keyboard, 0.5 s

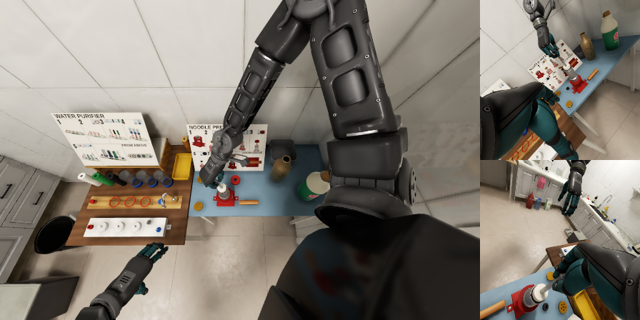R -90 606 212, 9 99 6, -78 11 -61, 5, tips 15 36 125, 24 56 126, 6 56 125, -10 42 59. L -269 606 -77, -1 100 0, -28 0 -96, 96, tips 15 12 123, 21 -106 124, 4 -106 125, -13 -107 122. Base. Head -60 63. Camera 918, 0 89 45, 100 0 0

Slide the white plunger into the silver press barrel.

R> f11 x5
